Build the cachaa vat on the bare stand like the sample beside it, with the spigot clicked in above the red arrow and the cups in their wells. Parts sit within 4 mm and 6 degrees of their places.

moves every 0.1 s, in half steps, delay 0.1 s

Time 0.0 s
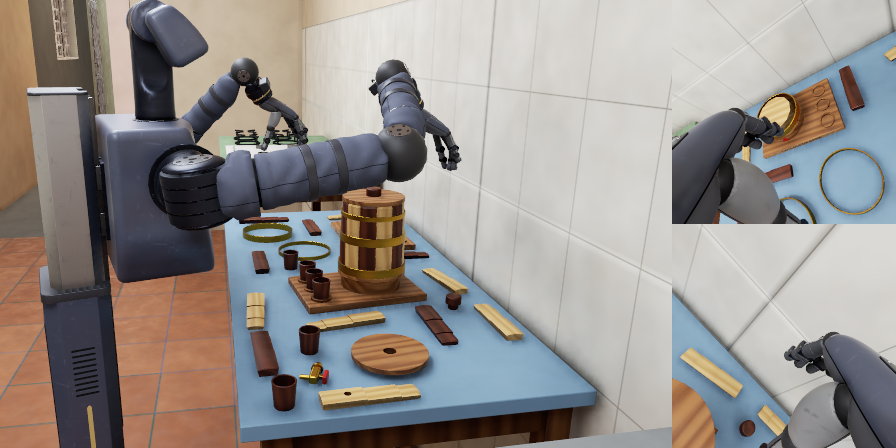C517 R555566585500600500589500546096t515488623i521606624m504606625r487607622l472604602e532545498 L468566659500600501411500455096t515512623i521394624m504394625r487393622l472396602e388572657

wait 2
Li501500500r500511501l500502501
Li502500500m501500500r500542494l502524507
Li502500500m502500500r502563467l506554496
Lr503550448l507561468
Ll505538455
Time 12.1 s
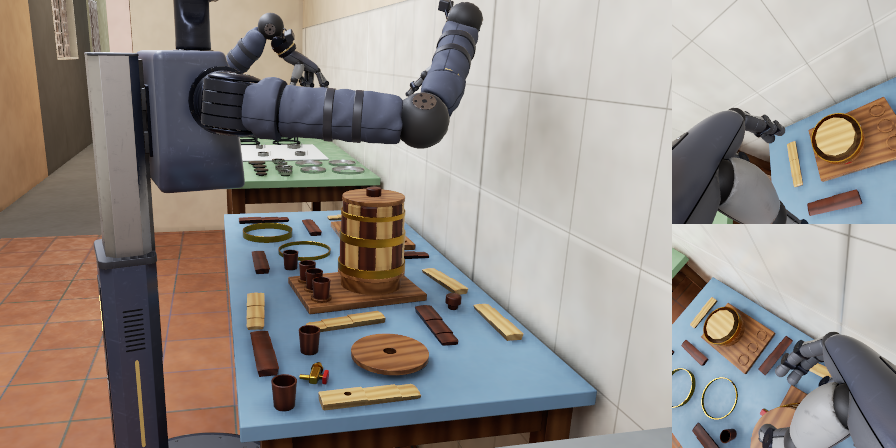C517 R552529601428560536568549555048t515516624i524579625m506580625r490540566l479539559e542534509 L481536699500600500409500458096t515512623i523394624m506394625r490460566l479461560e401541700

R484498463517514555500r500500501
R484500463515514555500
R488502465515514555500
R490504467513516553500
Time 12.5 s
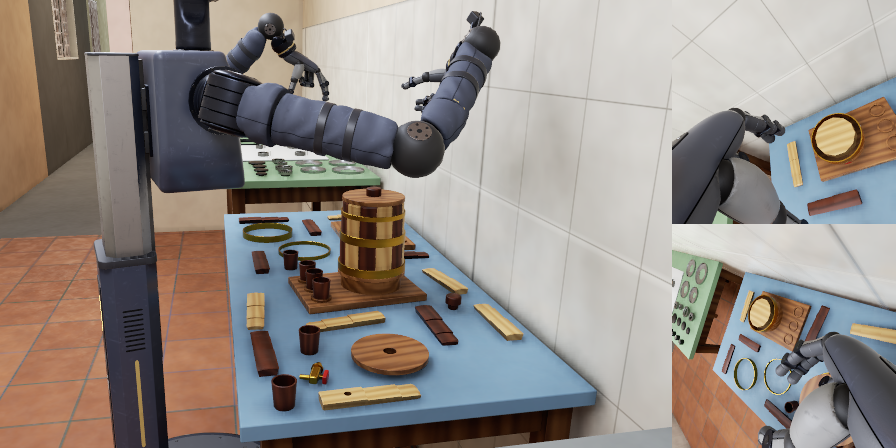C517 R548527594416521549550565557053t515513624i524581625m506581625r490540566l479539560e539545498 L481536699500600500409500458096t515512623i523394624m506394625r490460566l479461560e401541700

R490506469511518553500
R492508470511518555500
R494510470509518556500
R496512470507520554500
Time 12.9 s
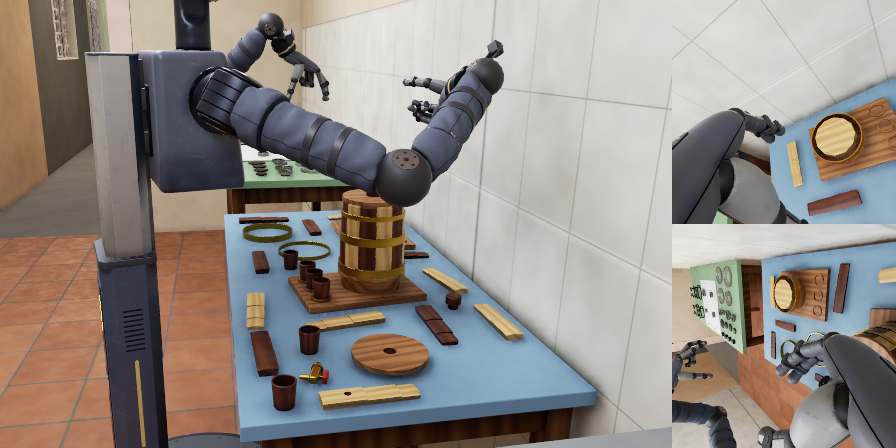C517 R546527587422483560528576558053t515513624i524581625m506581625r490540566l479539560e532555487 L481536699500600500409500458096t515512623i523394624m506394625r490460566l479461560e401541700

R498516472507522554500
R498520474505522554500
R498522474503522554500
R500524474501522554500
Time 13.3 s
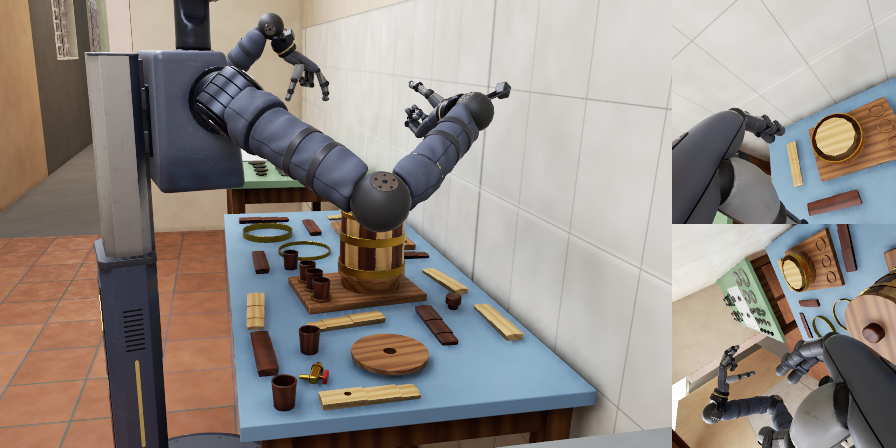C517 R546529582446452570505580559053t515513624i524581625m506581625r490540566l479539560e522561475 L481536699500600500409500458096t515512623i523394624m506394625r490460566l479461560e401541700

R501526476501522554500
R501530476501522552500
R501534478499522552500
R501538478497522554500
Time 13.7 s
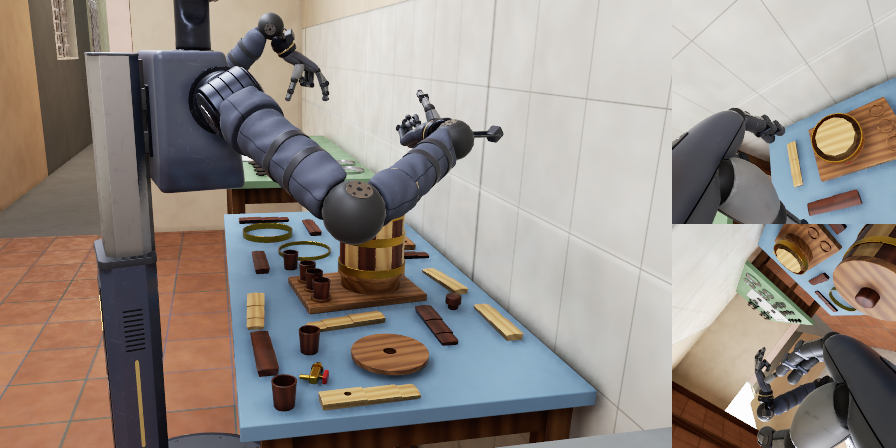C517 R548534576481437576483578561053t515513624i524581625m506581625r490540566l479539560e512562463 L481536699500600500409500458096t515512623i523394624m506394625r490460566l479461560e401541700

R501540478497524554500
R501542478495524552500
R499544480493522553500
R499548480493522553500
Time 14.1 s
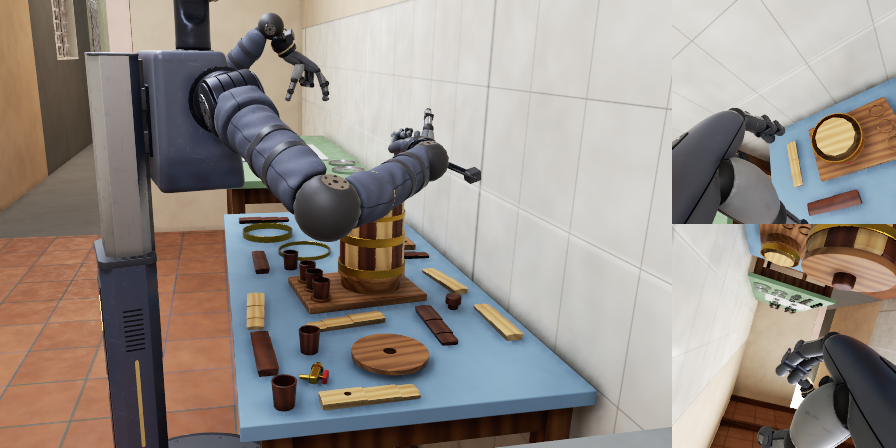C517 R550542572520440577465569563053t515513624i524581625m506581625r490540566l479539560e503557453 L481536699500600500409500458096t515512623i523394624m506394625r490460566l479461560e401541700

R497550480493522553500
R495552480491522553500
R495554480491522553500
R493558480491522553500
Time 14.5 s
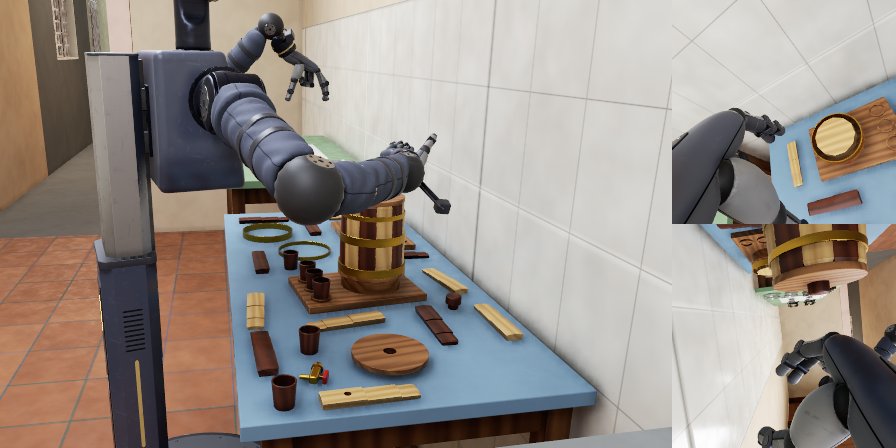C517 R551554567553459574450556566053t515513624i524581625m506581625r490540566l479539560e497549447 L481536699500600500409500458096t515512623i523394624m506394625r490460566l479461560e401541700

R489560481489522553500
R487560481487522553500
R487560483487522553500
R487556485487520549500
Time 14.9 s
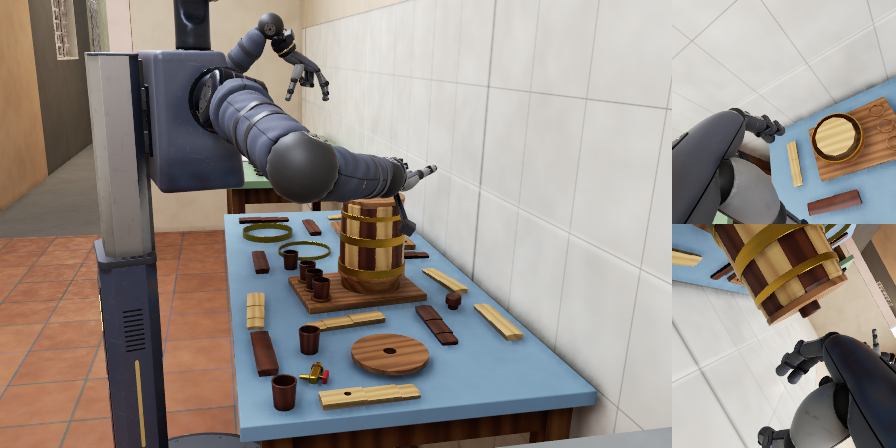C517 R549568563575491565443540572053t515513624i524581625m506581625r490540566l479539560e496541444 L481536699500600501409500458096t515512623i523394624m506394625r490460566l479461560e401541700

R485552485489516543500
R487550485490516541500
R485548487490516539500
R483546487488514537500
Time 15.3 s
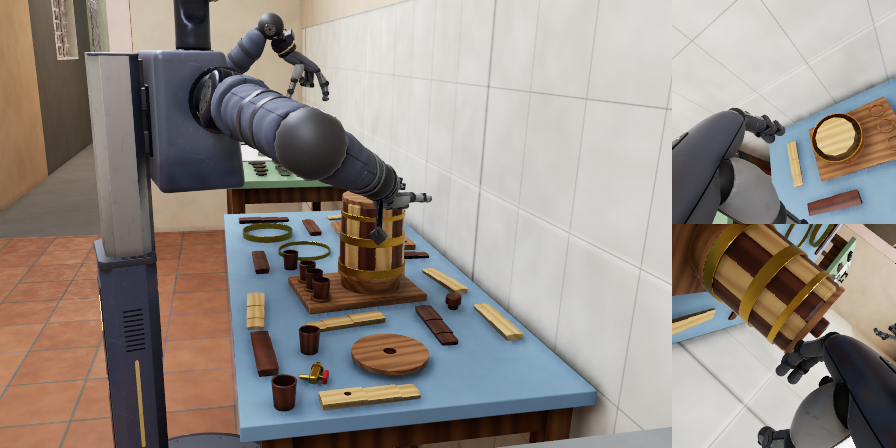C517 R547581559581522554441527577053t515513624i524581625m506581625r490540566l479539560e499534445 L481536699500600501409500458096t515512623i523394624m506394625r490460566l479461560e401541700

R479552485487514543500
R475560483485516549500
R469564484483518553500
R465566484483518555500
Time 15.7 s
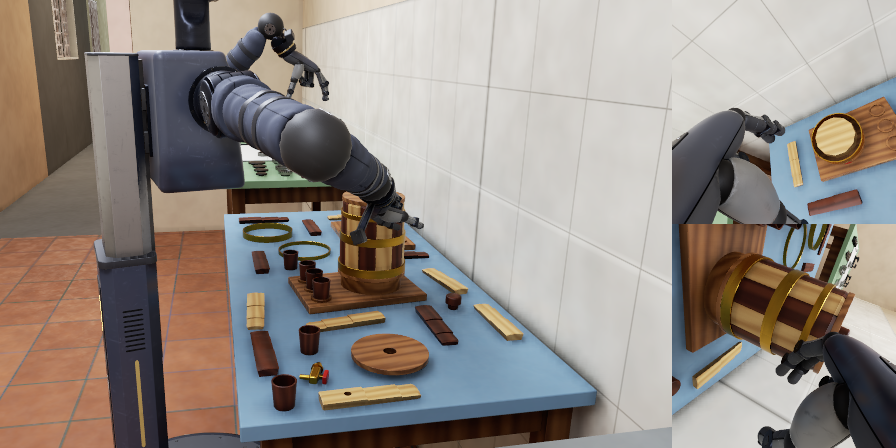C517 R542593555575552541444517581053t515513624i524581625m506581625r490540566l479539560e500535446 L481536699500600501409500458096t515512623i523394624m506394625r490460566l479461560e401541700

R465566484483518555500
R465564486481518555500
R461562488481516553500
R461562486481516553500
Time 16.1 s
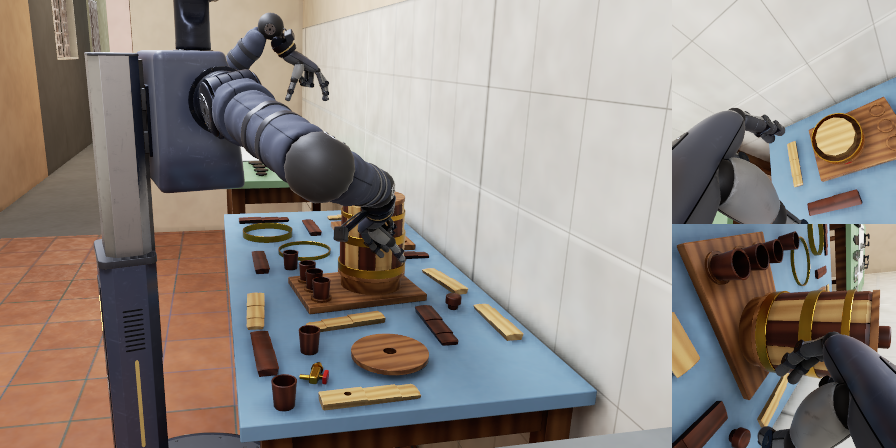C517 R534609551552582524450506587053t515513624i524581625m506581625r490540566l479539560e501544448 L481536699500600501409500458096t515512623i523394624m506394625r490460566l479461560e401541700

R461562486481516553500
R461560488483514551500
R465556492485512543500
R474548494488508533500
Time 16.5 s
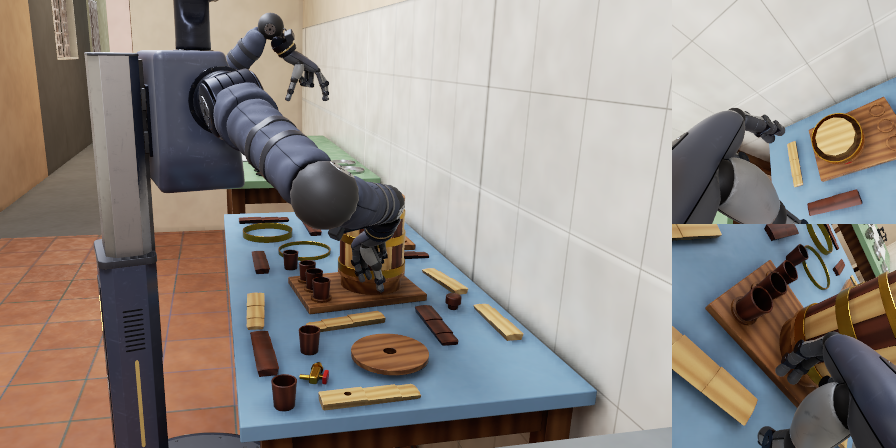C517 R523624548514599506460500592053t515513624i524581625m506581625r490540566l479539560e503556453 L481536699500600501409500458096t515512623i523394624m506394625r490460566l479461560e401541700

R482538495491506523500
R490526497
R496516498498500504500
hold
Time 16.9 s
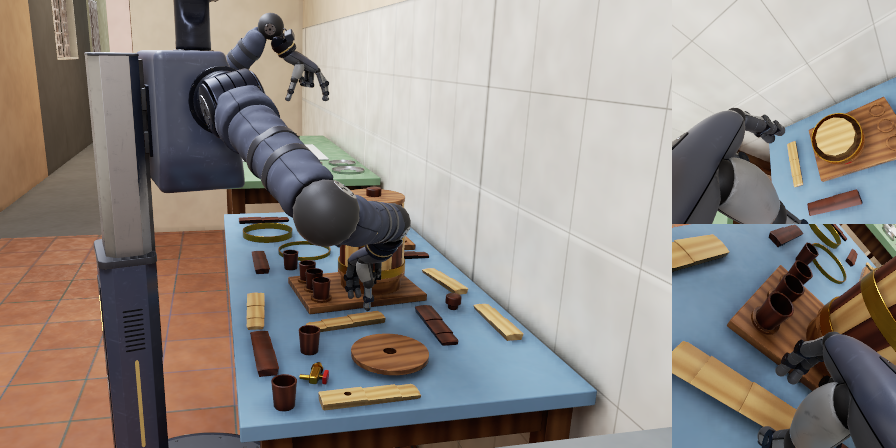C517 R519632547500600500463500593053t515513624i524581625m506581625r490540566l479539560e503561455 L481536699500600501409500458096t515512623i523394624m506394625r490460566l479461560e401541700

hold
R500500500t500502500i500499500
R498504500500502500500t500505500i500498500m500499500
R496512500t501516498i499493499m500493499r500500498l500500498
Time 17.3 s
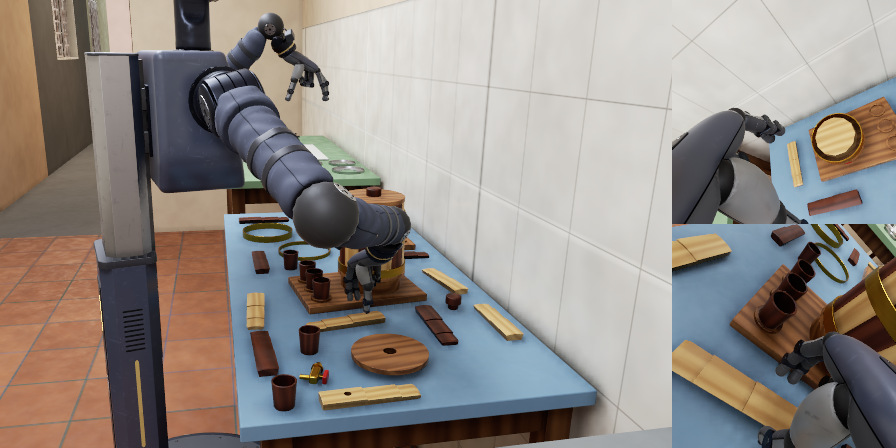C517 R519632547500600500463500593052t515514624i524581625m506581625r490540566l479539560e503561455 L481536699500600501409500458096t515512623i523394624m506394625r490460566l479461560e401541700

R496522502t500504500i500498500m500499500r500500499l500500499
R498528502500502498500t501513498i500492499m500493499r500500498l500500498
R498530502t499493501i501501500m500501501r500500501l501500501
R500528500i500502500
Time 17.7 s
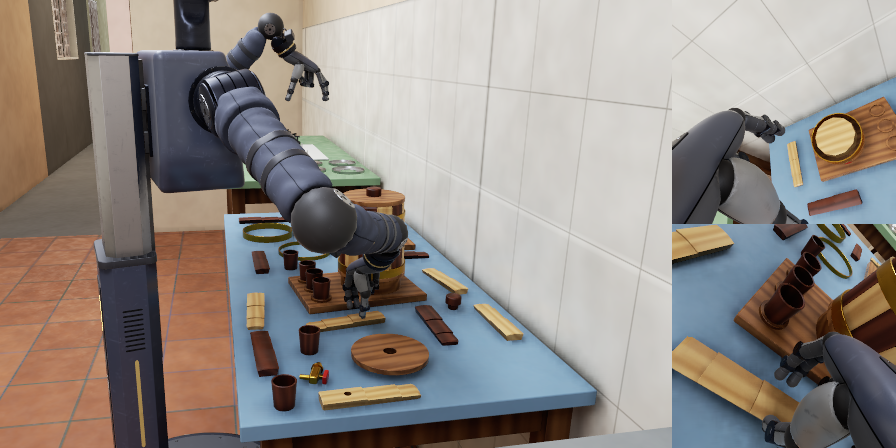C517 R518637547500600500465500593034t516526623i523574625m506575624r490540565l478539558e502563456 L481536699500600501409500458096t515512623i523394624m506394625r490460566l479461560e401541700

R500524500t499490501
R500518500
hold
hold
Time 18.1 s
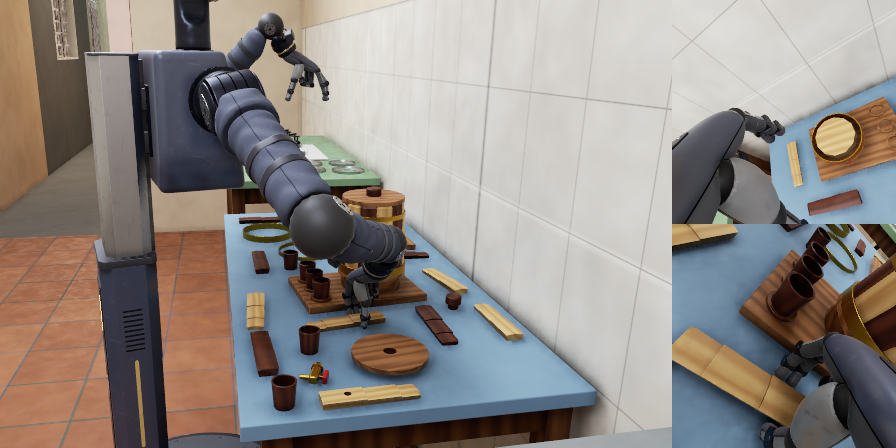C517 R518642547500600500465500593046t515516624i523578625m506578625r490540566l479539560e502566457 L481536699500600501409500458096t515512623i523394624m506394625r490460566l479461560e401541700

hold
Rt500506500i500496500m500495500 L505500490500502500500t500492501i500511501m500508500
R500500500 L511502477500504498500t500488501i500515501m500512500e502496502
Ri500496500m500495500 L522502461500508496500t500488501i501513500m500512500e508490502
Rt500504500i500496500m500495500 L529504446500512496500t500488500i501511500m500512500
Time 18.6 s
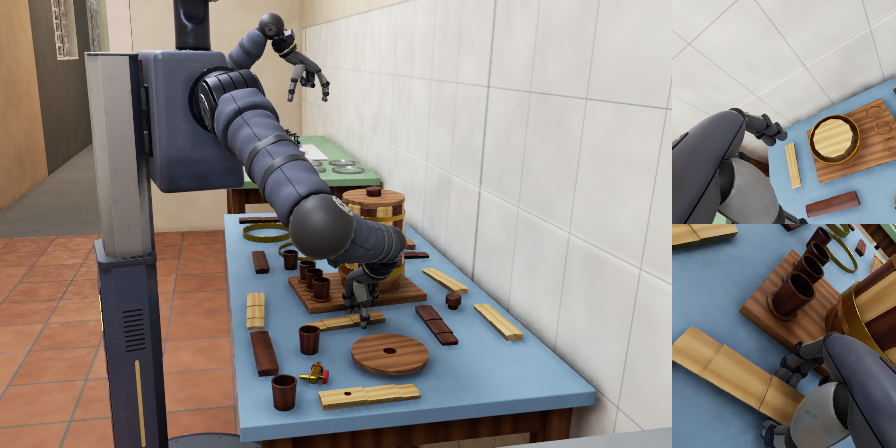C517 R518642547500600500465500594039t515520624i523575625m506574625r490540566l479539560e502566457 L482537697501600501409501459087t515505624i523405626m506401625r490460566l479461560e401541700

Ri500496500m500495500 L540504429500516494500t500487500i500512500m500512500
Rt500499500i500496500m501500500 L545506419500518494500t500488500i500512500m500512500
Rt500504499i500499500m500498499 L549504413500518492500t500488500i500512500m500512500e562508498
Rt501513498i500497500m500494498r500500498l500500498 L549504413498518492500t500489500i500512500m500512500e554496499
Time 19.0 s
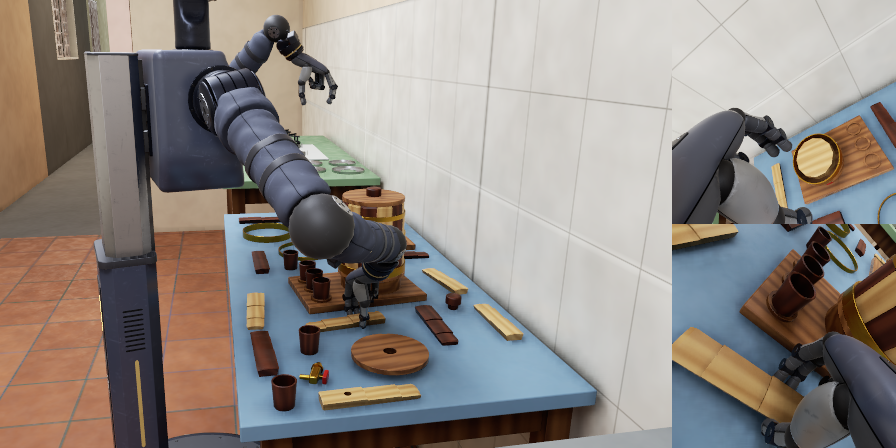C517 R518642547500600500465500594036t515520624i523571625m506571626r490540566l479539560e502566457 L490537683504600500405504469056t515490624i524420625m506416625r490460566l479461560e410543700

R500496500t502521495i499493498m499490497r500500497l500500497 L547502411498520492500t500490500i500505500m500512500
R500490500t502521495i499491498m500489497r500500497 L545500411500520492500t500491500i500505500m500505500
R500480500t502521494i499489497m500488496r500500497l501500497 L547502413500520494500t500497500m500504500
R500470500500500502500r500500497 L547502413498518494500t500497500
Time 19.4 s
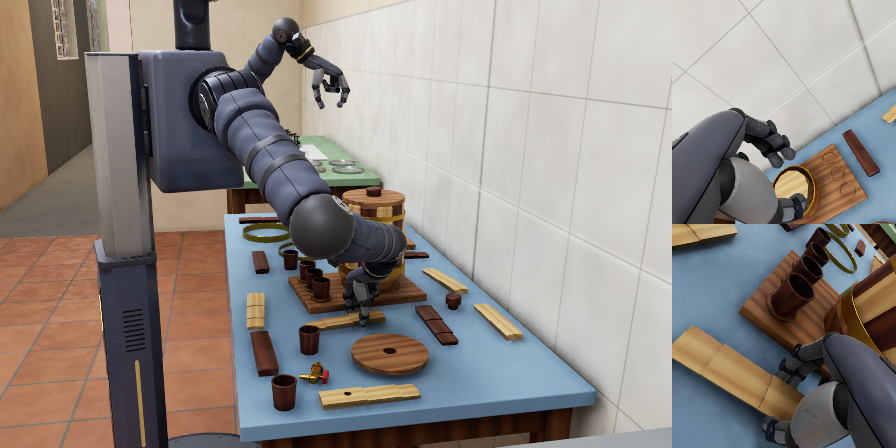C517 R518641547501600500465500594032t515523624i523571625m506570625r490540563l479539557e502566457 L501538664510600499402509483032t515477624i524430625m506430625r490460566l479461560e425544699

R508454504500502506500i499490498r500500497l501501498 L547502413498518492500t500496499i500503499m500504499r500499499l500500499
R518440507501506512500r500500497l500500498 L547502413500520492500t500499500i499500500m500501500
R537428514501512520500 L547504413500520492500i500499500
R553424521500518530500t501520495r500501497l500500498 L549506413498518492500
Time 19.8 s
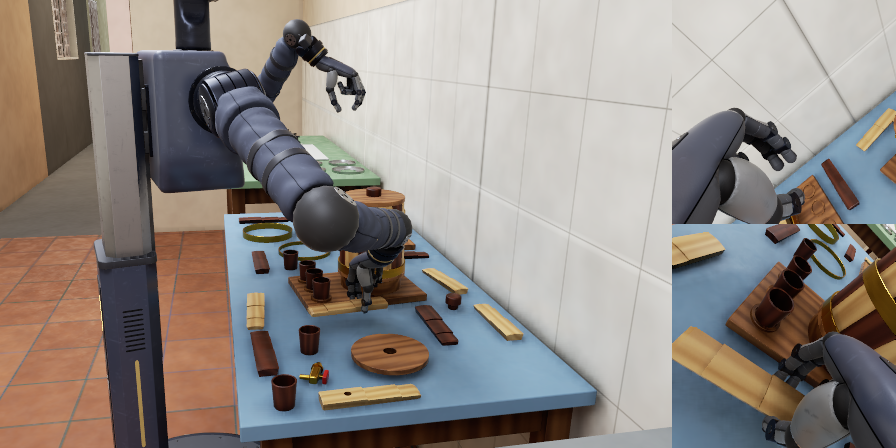C517 R520632548496600500467499594032t515524624i524571625m507570625r490540560l479540554e504562456 L511538645514599497401514497025t515473624i524433625m506433625r490460566l479461559e442546694

R570418526501522542500 L549506415498518492500r500500501
R580416529501526548500 L549508415500518492500
R584416529501526550500r499501499l500501499 L549512415500520492500
R584418525501526550500 L547512415500520492500
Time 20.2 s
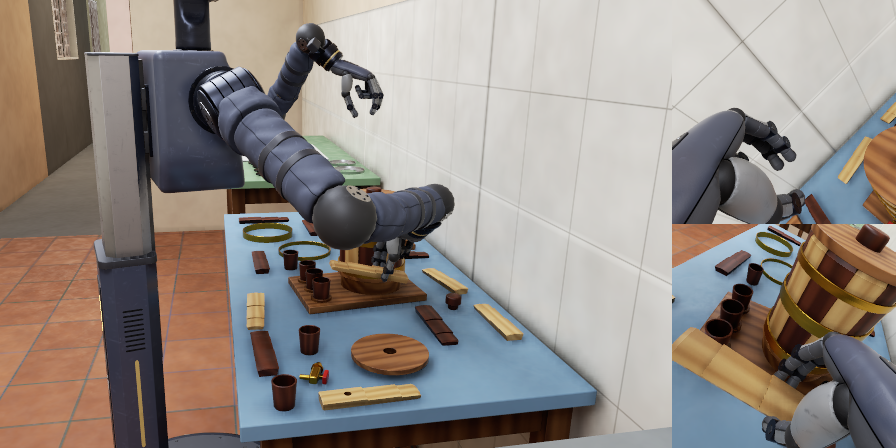C517 R533614553469595503483491598032t515523624i524570625m507570625r490541557l479540552e511564464 L522540626519598494402519510027t515475624i524432625m506432625r490459566l479461559e456547686

R586418523501528550500 L547514415498518492500
R586420523501528550500r500502499l500501499 L547516415498518492500
R584426525501528548500 L549520417500520492500
R578434529501528548500 L549524419500518492500
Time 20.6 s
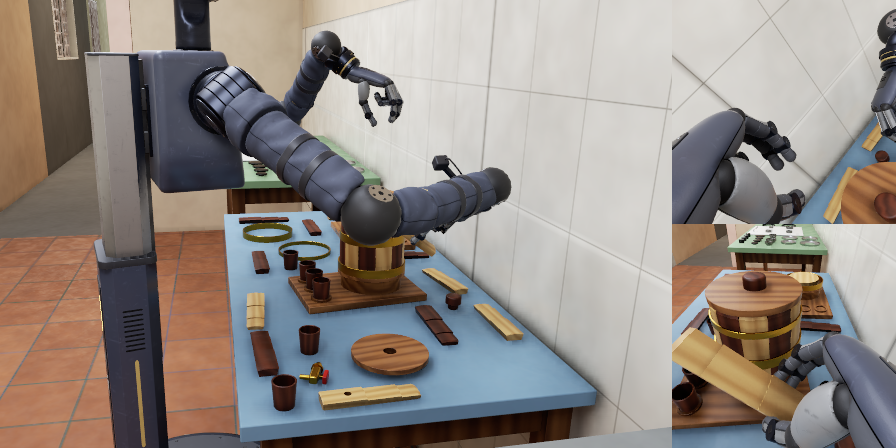C517 R552594559434574515510489599032t515523624i524570625m507570625r490542556l478541551e524565481 L534543605523597490407525526028t515475624i524432625m506432625r490459566l479461559e470551673

R559452542501528550500 L546528425500516494500
R535474556501526548500 L540530431498516494500
R508496562501524544500 L533528446498512494500
R488510559500522536500 L524524462500508496500
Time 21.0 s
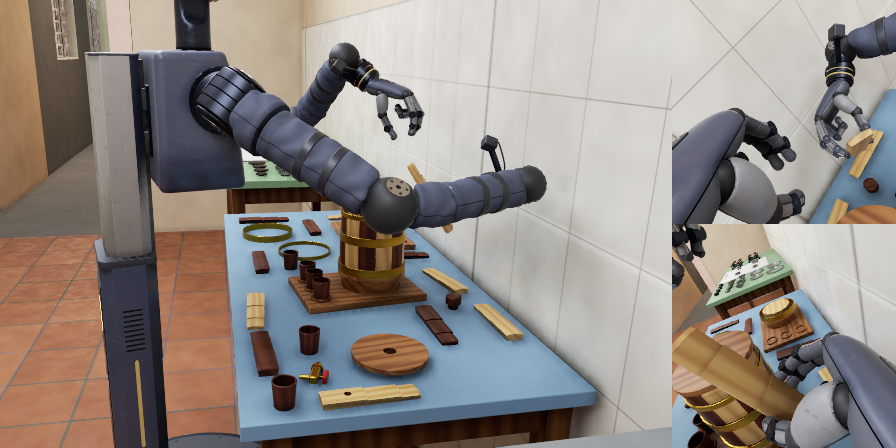C517 R562584568418550529530495595032t515523624i524570625m507570625r490543556l478541551e528566491 L543548591525596487411528536028t515475624i524432625m506432625r490459566l479461559e476553665

R481514545500516526500e488520503 L515518479500504496500
R482512529501510516500 L507514490
R489508515
R496502506500502502500 L500502502
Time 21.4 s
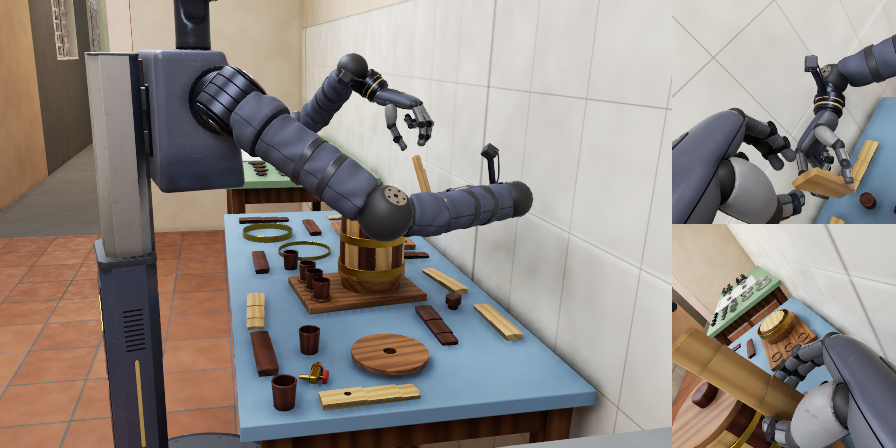C517 R559586578413532539542503591032t515523624i524570625m507570625r490543556l478541551e526570493 L547553585527595486413531539028t515475624i524432625m506432625r490459566l479461559e477556661

hold
R500500498
hold
hold
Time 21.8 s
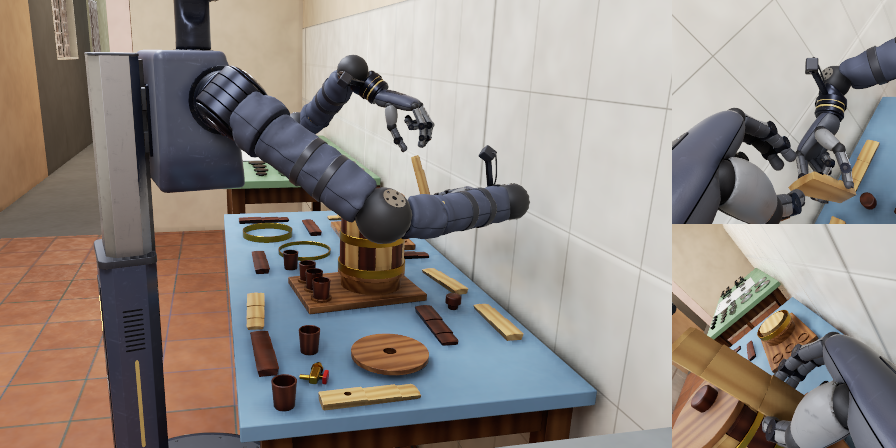C517 R559586579413531539542503591032t515523624i524570625m507570625r490543556l478541551e526571493 L547553585527595486413531539028t515475624i524432625m506432625r490459566l479461559e477556661

L500504500t500495500i500505500m500505500
L502512500498502500500
L504524498t500495500i500505500m500505500
L506532498498500500500t500495500i500505500m500505500
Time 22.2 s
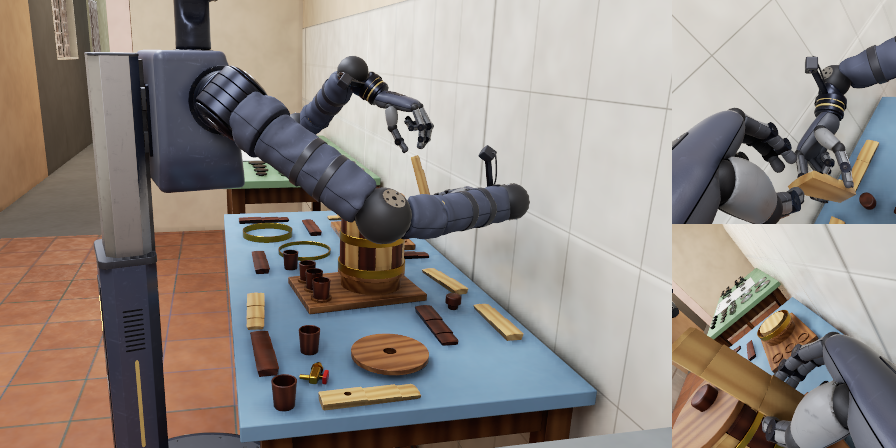C517 R559586579414531539542503591032t515523624i524570625m507570625r490543556l478541551e526571493 L547554585527595485413531539021t515471624i524435625m506436625r490459566l479461559e476557661

L508534496t500496500i500505500m501505500
L508532496t500495500i500505500m501505500
L506526496t500495500i500505500m500505500
L504516498500500498500t500495500i500505500m500506500
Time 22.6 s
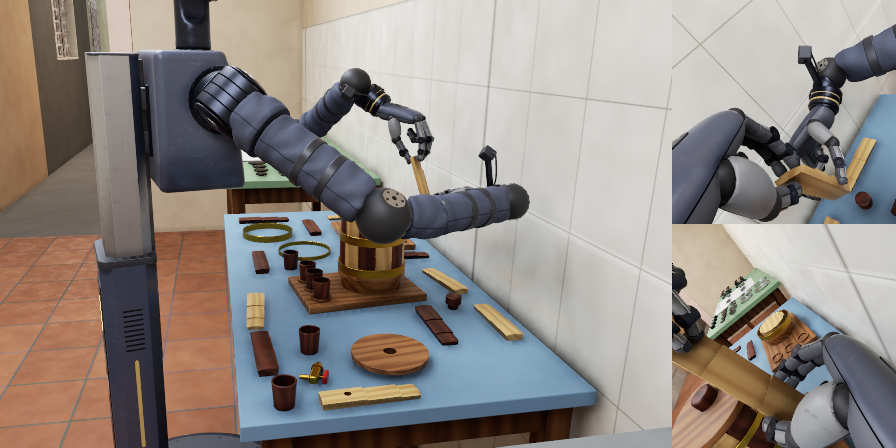C517 R559586579414531539542503591032t515523624i524570625m507570625r490543556l478541551e526571493 L549561585527595484413531539010t515466625i524441625m507442626r490459566l479461559e475561661

L502508498t500496499i499502500m500502499
Lt501487496i499505498m499505497r500500498l500500499
Lt502479492i498508496m499508495r500500497l501500497
Lt502478491i498510496m499510495
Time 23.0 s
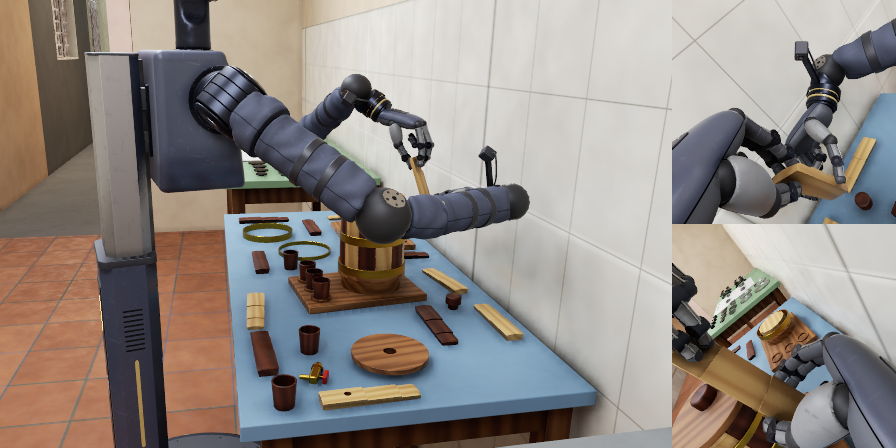C517 R559586579414531539542503591032t514523624i523570625m507570625r490543556l478541551e526571493 L550563584528595484414532539007t515465625i524443626m507443626r490459566l479461559e474562660

Lt502478491i498511496m499511495r500500497l501499497
Lr500500497
Rt502516496i499492498m499492497 Ll500500498
Rt501505499i500497499m500497499 Lr500500497l500500498
Rt500499500i500501500m500501500
Rt500498500i500502500m500502500 Lr499500497l500499498
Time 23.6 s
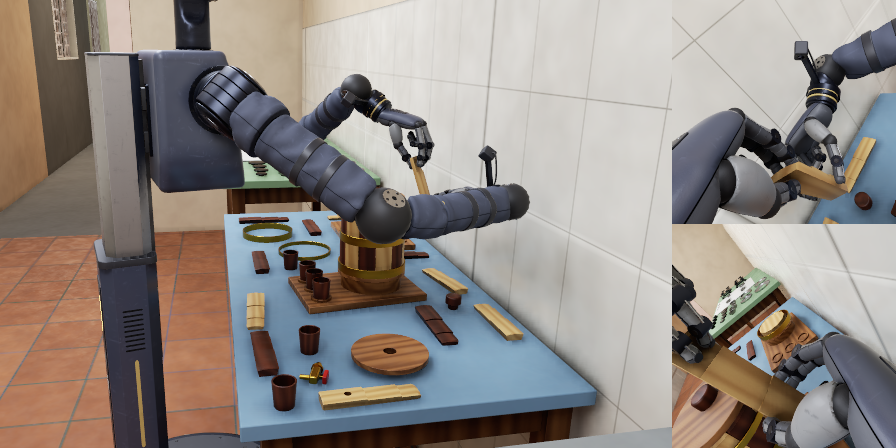C517 R559586579414531539542503591033t514522624i523571625m507571625r490543556l478541551e526571493 L550563584528595484414532539005t515464624i524444626m505444625r491460560l479460554e474562660

Rt500497500i500504500m500503500
Rt500497500i500504500m500504500
Rt501492500i500508500m500509500r500498503l500500503 Lr500499498l500499499
Rr500497504l500499503
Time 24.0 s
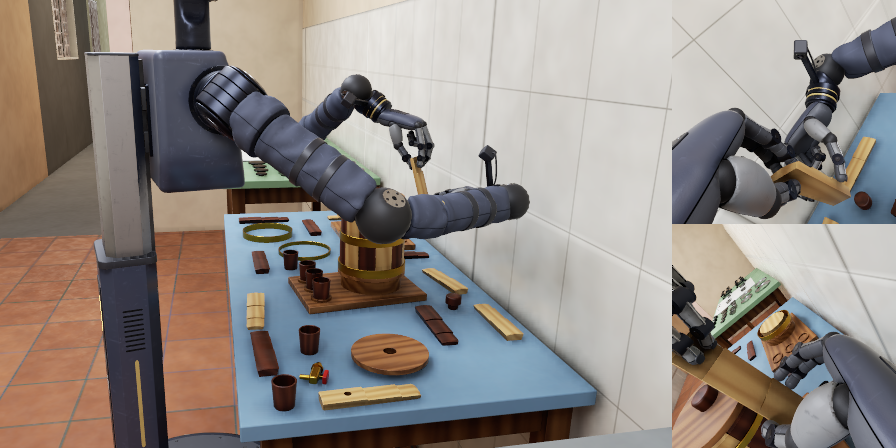C517 R559586579413531539542503591041t514519624i524575625m507575625r490543556l478541551e526571493 L550563584528595484414532539005t515463624i524443626m505444626r490460558l479459552e474562660

Rm500505500r500499505l501498506
Ri500502500r500499503l500499504 Li497512495m500512494r500498499
Rl500500503
R500500500r500500502l500500502
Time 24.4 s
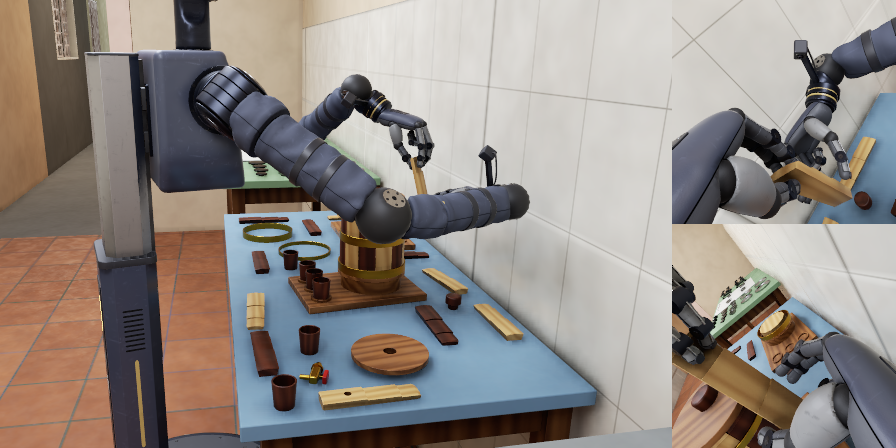C517 R559586579414531539542503591054t515513624i524581625m507581625r490541561l478540557e526571493 L550563584528595484414532539005t515463624i524444626m506444626r490458556l478459551e474562660

R502498500r500500502
R508496498r500500502
R514494493r500500502l501500501
R521494489r500500502
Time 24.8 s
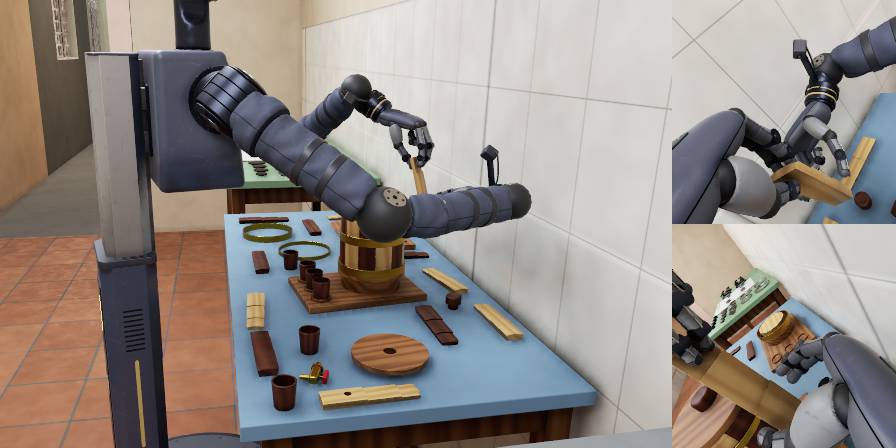C517 R560586579413531539542503591054t515512624i524581625m507581625r490540564l478540558e526570493 L550563584528595484414532539005t515463624i524444625m506444626r490457556l478459551e474562660

R525496484498502498500r500500502 L500500504
R523502479492508493500l500499501 L499500518500498502500
R518508475487512489500 L498502538500496504500
R510518471483516485500 L498504562500492504500
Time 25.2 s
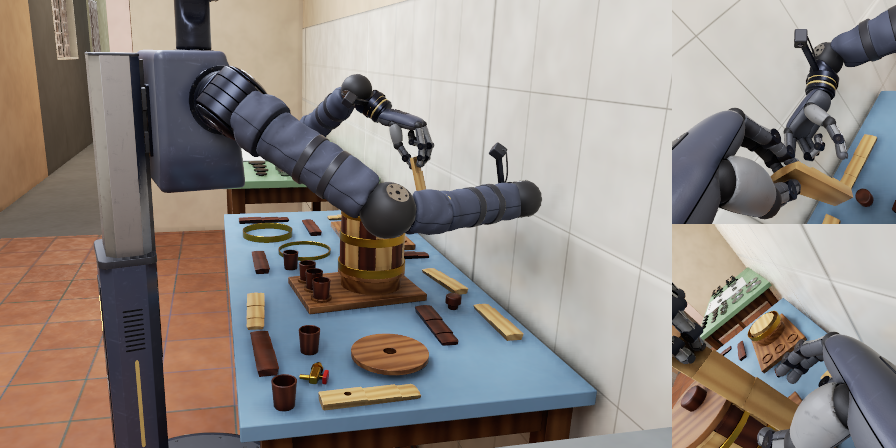C517 R565586575416536541546505589054t515512624i524581625m507581625r490540566l479539560e528568493 L550564587527595484413531538005t515463624i524444625m506444626r490457556l478459551e474562661

R504528470479518483500 L497506586500488506500
R498534468477520481500 L496506606500484508500
R494534470477522479500 L499504618500484508500e456484559
R490534471477522479500 L499504622502484508500e453484557
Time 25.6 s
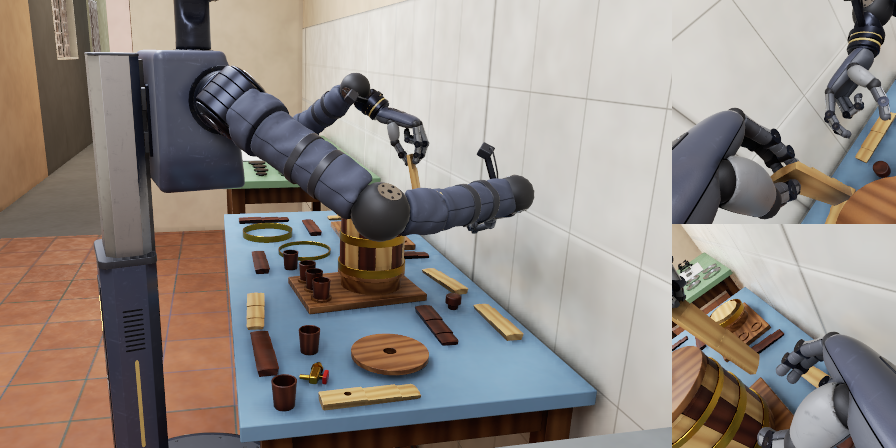C517 R566593568428552545559511580054t515512624i524581625m507581625r490540566l478539560e524566482 L549565606524596487408526530005t515463624i524444625m506444626r490457556l478459551e467562670

R488536473475522482500 L498502624502482508500e455484549
R486538475475522482500 L498504624503482510500
R486538475477524479500 L500504624503482510500
R485540477477522479500 L500502624501482510500
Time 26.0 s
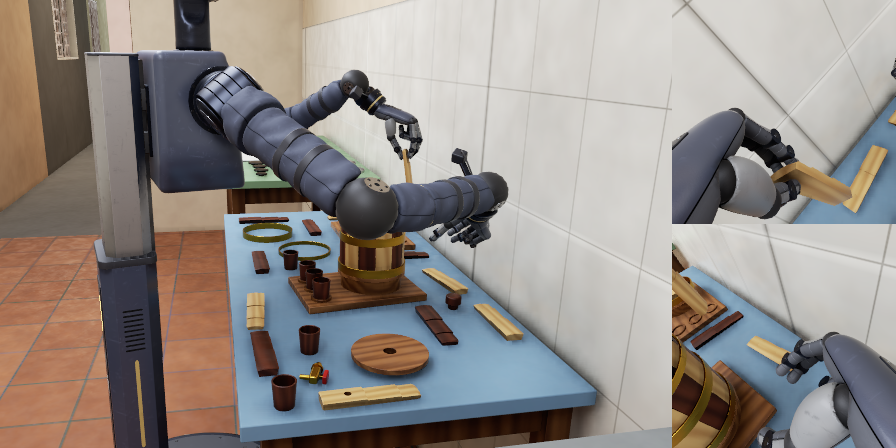C517 R565601563445570545573515567054t515512624i524581625m507581625r490540566l478539560e518562470 L549566633519598491404520518005t515463624i524444625m506444626r490457556l478459551e457559681

R483540479475522480500 L498502624500484508500
R483540481475522480500 L498504624502484508500
R483540481477522481500 L497508622503482510500
R483542481477522481500 L499510622503482510500
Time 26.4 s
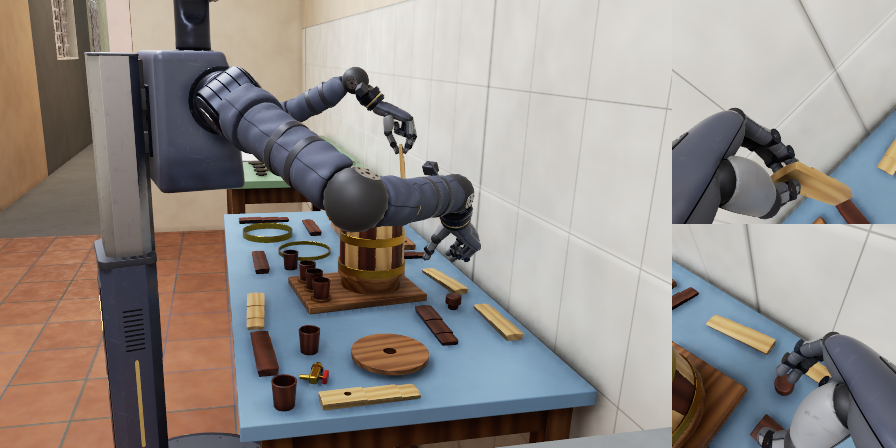C517 R562610558464585539585513551054t515512624i524581625m507581625r490540566l478539560e514557462 L548567660513599494401513506005t515463624i524444625m506444626r490457556l478459551e449556687

R485544483475522480500 L499514622503482510500
R487544483475522480500 L499516622502482508500
R489544485477522479500 L499518622502482508500
R489544487477520481500e495528510 L499524622502484508500
